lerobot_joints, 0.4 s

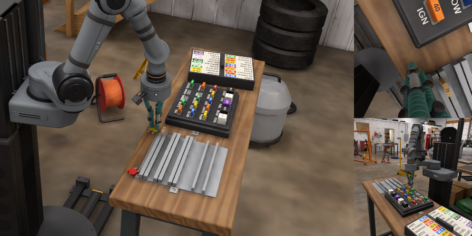R joints 47 -74 15 135 4 28 -87, 411 38 16, 5 12 -99, 99 12 7, 10. Torso joints 733. Base. Camera 499 -1274 927, -1 83 -55, 99 8 11
{"j1.pos": 46.9, "j2.pos": -74.1, "j3.pos": 15.4, "j4.pos": 134.6, "j5.pos": 4.3, "j6.pos": 28.4, "j7.pos": -87.2, "grip.pos": 8, "t1.pos": 733.1, "forward.pos": 0.0, "left.pos": 0.0, "turn_left.pos": 0.0}

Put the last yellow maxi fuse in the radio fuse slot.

{"j1.pos": 46.9, "j2.pos": -74.3, "j3.pos": 16.1, "j4.pos": 132.6, "j5.pos": 5.3, "j6.pos": 31.2, "j7.pos": -97.3, "grip.pos": 8, "t1.pos": 732.8, "forward.pos": 0.0, "left.pos": 0.1, "turn_left.pos": 0.0}
